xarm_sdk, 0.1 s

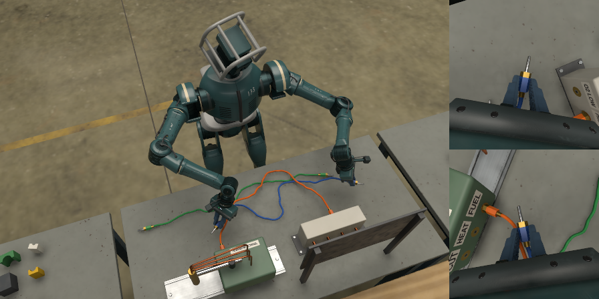R 558 -236 958, 26 -35 -90, -82 -58 -1, 19. L 554 382 961, 24 35 -91, 83 -56 0, 19. Base. Camera 1153 -320 2363, -55 13 -82, 30 95 -5
right.set_servo_cartesian([557.7, -235.9, 958.4, -179.3, -25.6, -55.0])
right.set_gripper_position(144)
left.set_servo_cartesian([553.9, 381.6, 961.0, -179.9, -24.9, 55.8])
left.set_gripper_position(144)
base.move(0.0, 0.0, 0.0)

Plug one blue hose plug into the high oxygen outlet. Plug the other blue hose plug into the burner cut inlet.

right.set_servo_cartesian([562.7, -211.5, 958.3, -179.3, -25.6, -46.0])
right.set_gripper_position(0)
left.set_servo_cartesian([559.2, 327.4, 961.1, -180.4, -24.8, 47.5])
left.set_gripper_position(0)
base.move(0.1, 0.0, 0.0)
